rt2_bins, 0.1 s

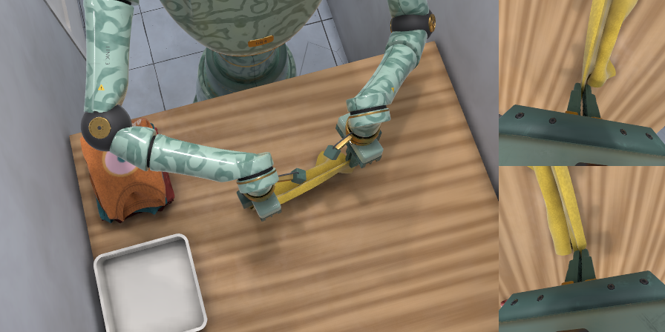R 499 -93 120, 13 5 -99, 97 18 14, 3. L 452 133 116, 21 -4 -98, -96 -19 -20, 6. Base. Camera 703 -166 1302, -24 6 -97, 26 96 -1

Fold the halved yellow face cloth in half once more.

0 132 125 137 129 122 126 253 136 127 137 130 122 125 239 128 128 128
